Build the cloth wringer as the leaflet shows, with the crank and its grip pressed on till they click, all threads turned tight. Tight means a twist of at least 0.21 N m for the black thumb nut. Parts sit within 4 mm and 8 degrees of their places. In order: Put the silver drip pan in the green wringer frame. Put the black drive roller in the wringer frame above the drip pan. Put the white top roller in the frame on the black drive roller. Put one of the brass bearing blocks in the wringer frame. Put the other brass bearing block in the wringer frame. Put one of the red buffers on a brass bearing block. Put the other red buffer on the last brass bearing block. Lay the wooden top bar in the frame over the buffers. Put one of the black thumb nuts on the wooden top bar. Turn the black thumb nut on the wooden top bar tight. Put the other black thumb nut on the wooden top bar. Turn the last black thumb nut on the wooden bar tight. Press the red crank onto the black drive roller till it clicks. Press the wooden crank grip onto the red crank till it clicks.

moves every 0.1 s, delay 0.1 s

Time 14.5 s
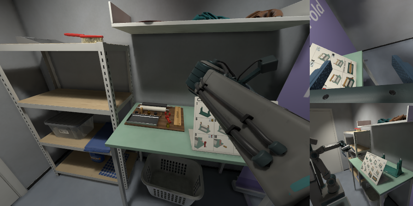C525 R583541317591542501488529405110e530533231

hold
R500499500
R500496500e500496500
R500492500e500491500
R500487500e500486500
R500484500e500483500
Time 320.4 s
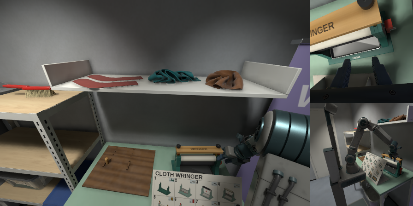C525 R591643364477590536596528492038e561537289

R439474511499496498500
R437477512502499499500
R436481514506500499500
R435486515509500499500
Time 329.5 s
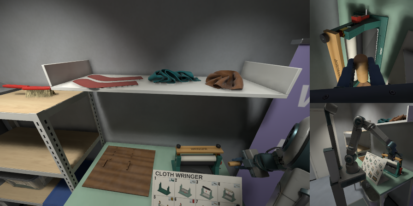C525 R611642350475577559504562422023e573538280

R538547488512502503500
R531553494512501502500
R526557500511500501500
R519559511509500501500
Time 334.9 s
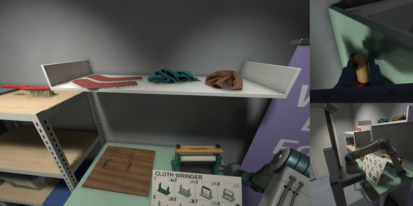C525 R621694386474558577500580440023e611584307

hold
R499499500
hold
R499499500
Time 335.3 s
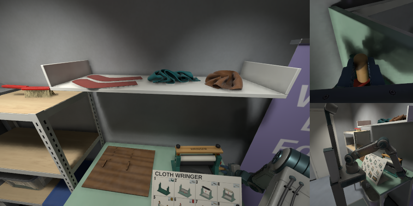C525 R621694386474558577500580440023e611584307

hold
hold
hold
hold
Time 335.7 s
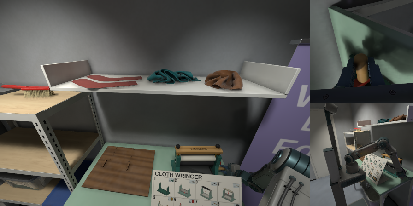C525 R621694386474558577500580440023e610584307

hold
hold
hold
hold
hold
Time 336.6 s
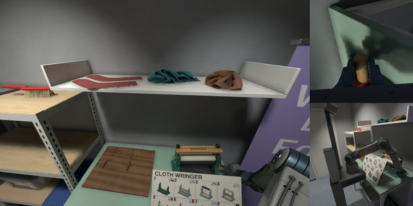C525 R621694386474558577500580440023e611584307

R504500501
hold
R504500501499501499500
hold
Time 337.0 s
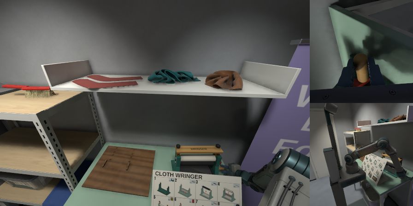C525 R621694386473558577500580440023e611585307

hold
hold
R504500500
hold
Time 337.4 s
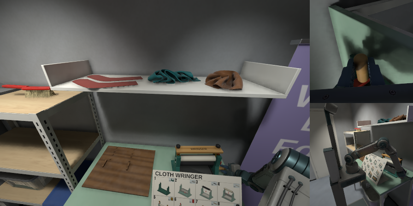C525 R621694387473558577500580440023e611585307

hold
hold
hold
R504500500
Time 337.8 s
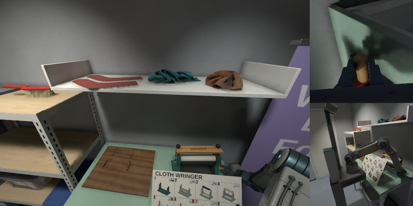C525 R621694386473558577500580440023e611585307

R500500500500500500500
hold
hold
hold
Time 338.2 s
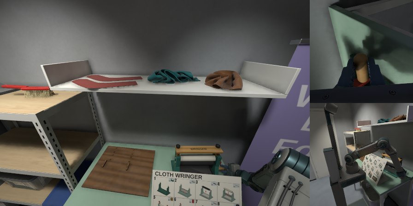C525 R621694387473558577500580440023e611585307

hold
R501500500500500500511
hold
R500500500
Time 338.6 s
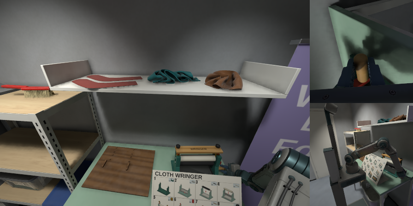C525 R621694387473558577500580440034e611585307

hold
R501498498
R506495493500501499500
R510489486500501499505
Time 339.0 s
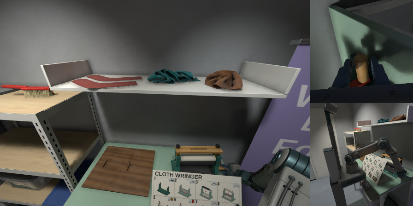C525 R622694386473558577500580440034e611584306

R512481480
R513473475500500500522
R514465472
R515461472500500500517
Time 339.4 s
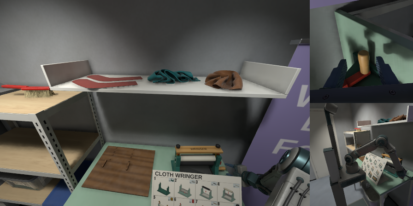C525 R627685377475558577500580440056e609574299

R514459472
R514461474500499501512
R512465477
R510473482500500500505
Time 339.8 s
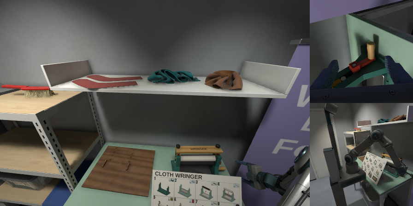C525 R633668365474558577500580440085e604562291

R506481487
R504489492
R502495497
hold
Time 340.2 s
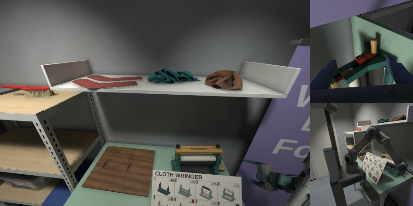C525 R635661360475558577500580440090e602559288

hold
hold
hold
hold
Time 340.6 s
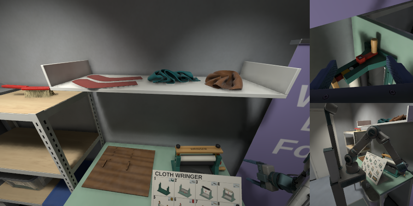C525 R635661360474558577500580440090e602559288

hold
hold
hold
hold
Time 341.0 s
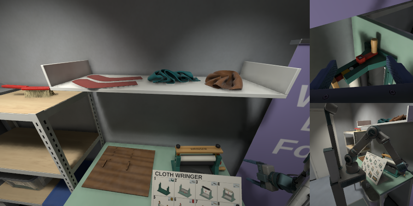C525 R635661360474558577500580440090e602559288

done
